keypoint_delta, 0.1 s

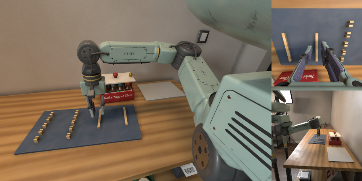R -152 344 418, 0 100 0, -99 0 -16, 26. Base. Camera 418, 2 50 87, 100 -3 0

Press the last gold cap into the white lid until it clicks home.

R500500500500500500500500500 B500500500
